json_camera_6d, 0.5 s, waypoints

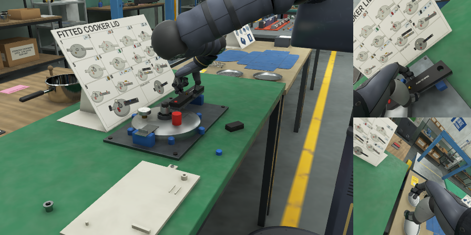R 378 -461 1432, 0 92 40, -82 -23 53, 40, tips 15 19 124, 24 75 125, 6 74 125, -10 40 66, -21 39 60. L 40 -88 1182, 0 92 40, 89 18 -41, 34, tips 14 -21 124, 23 -69 125, 6 -69 124, -10 -42 56, -22 -42 51. Camera 457, -1 -92 -39
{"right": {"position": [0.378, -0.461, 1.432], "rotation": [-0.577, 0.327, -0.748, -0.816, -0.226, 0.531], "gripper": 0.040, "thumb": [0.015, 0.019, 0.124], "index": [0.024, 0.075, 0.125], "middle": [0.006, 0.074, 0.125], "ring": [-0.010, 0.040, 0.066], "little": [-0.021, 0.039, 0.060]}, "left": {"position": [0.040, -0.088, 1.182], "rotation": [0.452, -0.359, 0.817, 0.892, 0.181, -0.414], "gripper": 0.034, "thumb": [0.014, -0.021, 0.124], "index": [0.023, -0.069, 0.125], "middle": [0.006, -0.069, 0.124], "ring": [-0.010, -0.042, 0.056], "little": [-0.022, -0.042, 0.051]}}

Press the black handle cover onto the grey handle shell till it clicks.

{"right": {"position": [0.376, -0.462, 1.433], "rotation": [-0.572, 0.324, -0.754, -0.820, -0.218, 0.529], "gripper": 0.041, "thumb": [0.015, 0.019, 0.124], "index": [0.024, 0.075, 0.125], "middle": [0.006, 0.074, 0.125], "ring": [-0.010, 0.040, 0.065], "little": [-0.021, 0.039, 0.060]}, "left": {"position": [0.041, -0.086, 1.182], "rotation": [0.455, -0.354, 0.817, 0.890, 0.174, -0.421], "gripper": 0.037, "thumb": [0.014, -0.018, 0.124], "index": [0.023, -0.072, 0.125], "middle": [0.006, -0.072, 0.125], "ring": [-0.010, -0.042, 0.056], "little": [-0.021, -0.041, 0.051]}}
